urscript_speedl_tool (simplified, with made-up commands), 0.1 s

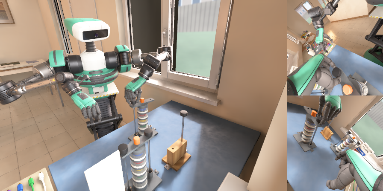R -261 368 586, 0 100 -1, 89 -1 -46, 49, tips 15 3 124, 15 90 125, 6 44 75, -10 40 66, -22 39 59. L -67 330 670, -1 100 0, 92 0 38, 14, tips 15 -27 124, 16 -67 125, 6 -45 63, -10 -42 56, -22 -41 51. Base. Camera 583, -2 41 91, 100 5 0

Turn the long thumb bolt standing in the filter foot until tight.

right: speedl(in_tool([0.000, 0.000, 0.000, 0.00, 0.00, 0.00]), a=5)
right: rq_move(126)
right: set_thumb([0.000, 0.000, 0.000])
right: set_index([0.000, 0.000, 0.000])
right: set_middle([0.000, 0.000, 0.000])
right: set_ring([0.000, 0.000, 0.000])
right: set_little([0.000, 0.000, 0.000])
left: speedl(in_tool([-0.004, 0.003, 0.002, -0.01, 0.00, 2.22]), a=5)
left: rq_move(254)
left: set_thumb([0.000, 0.000, 0.000])
left: set_index([0.000, 0.000, 0.000])
left: set_middle([0.000, 0.000, 0.000])
left: set_ring([0.000, 0.000, 0.000])
left: set_little([0.000, 0.000, 0.000])
set_base([0.000, 0.000, 0.00])
